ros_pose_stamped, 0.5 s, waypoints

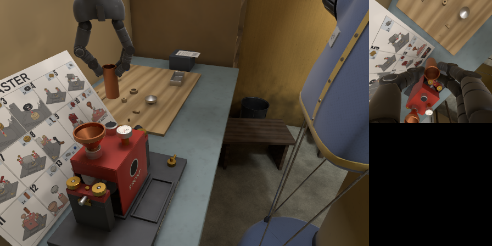R 716 93 1051, 0 -1 -100, -87 -49 0, 25, tips 0 -23 176, 15 25 178, -15 24 178. Camera 420 673 1293, 13 -83 -55, -98 -18 3
pose: {position: {x: 0.7158, y: 0.0926, z: 1.0514}, orientation: {x: 0.862, y: -0.507, z: 0.004, w: 0.004}}
gripper: {position: 0.0252}
thumb: {thumb_x: 0.0000, thumb_y: -0.0235, thumb_z: 0.1762}
index: {index_x: 0.0152, index_y: 0.0245, index_z: 0.1778}
middle: {middle_x: -0.0152, middle_y: 0.0239, middle_z: 0.1779}

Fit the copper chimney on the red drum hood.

pose: {position: {x: 0.6665, y: 0.2125, z: 1.0838}, orientation: {x: 0.908, y: -0.420, z: 0.003, w: 0.003}}
gripper: {position: 0.0108}
thumb: {thumb_x: 0.0000, thumb_y: -0.0110, thumb_z: 0.1723}
index: {index_x: 0.0152, index_y: 0.0146, index_z: 0.1748}
middle: {middle_x: -0.0152, middle_y: 0.0131, middle_z: 0.1749}
